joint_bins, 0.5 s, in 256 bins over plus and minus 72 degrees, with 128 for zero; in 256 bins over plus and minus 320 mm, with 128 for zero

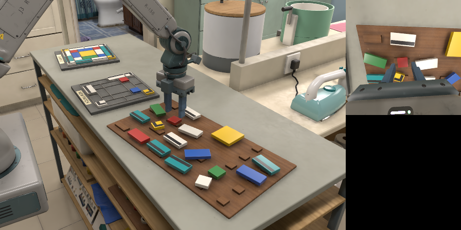R joints -10 39 -6 100 6 42 -20, 586 46 55, 0 0 -100, 34 -94 0, 43. Torso joints 533. Base. Camera 158 -732 561, 41 76 -51, 88 -48 0

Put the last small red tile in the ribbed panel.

127 132 128 129 128 123 129 101 128 128 128 128
